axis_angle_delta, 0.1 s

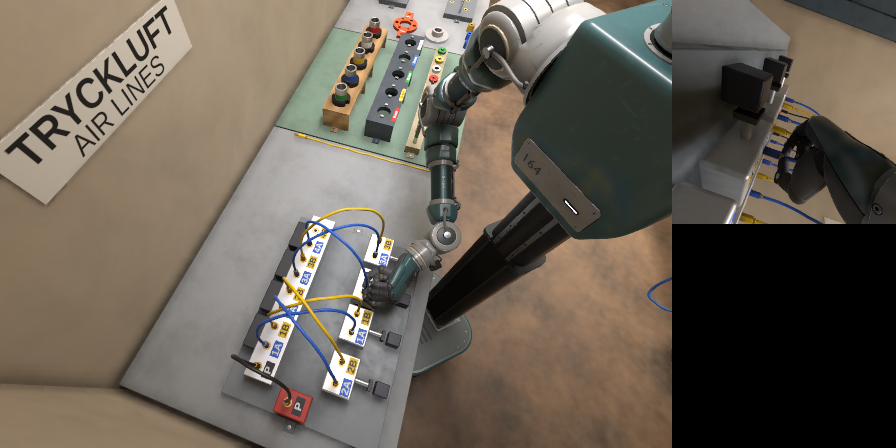R 323 -50 91, 84 -42 -35, 47 88 6, 0, tips 18 38 106, 19 53 108, 7 44 64, -10 42 57, -22 41 52. Base. Camera 476 132 821, -20 -43 -88, -92 40 2

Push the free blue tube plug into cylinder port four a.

position: -0.3 -0.1 -1.4; rotation: -0.40 0.91 0.13 0.9; thumb: 0.3 2.4 -1.8; index: 0.6 -2.3 -1.9; middle: 0.0 0.0 0.1; ring: 0.0 0.1 0.0; little: 0.0 0.1 0.0
base: 0.0 0.0 0.0
